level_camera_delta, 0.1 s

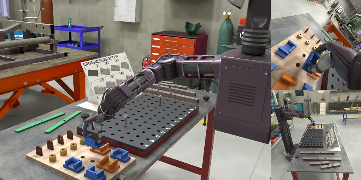R -143 507 970, 0 100 0, -84 0 54, 42, tips 13 12 104, 20 67 105, 6 67 105, -8 34 48, -18 34 43. Base. Camera 588, 1 31 95, 100 -3 0

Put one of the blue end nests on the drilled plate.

R543493531500500500485t501522495i499488498m500488497r500500500l500500500 B500500500
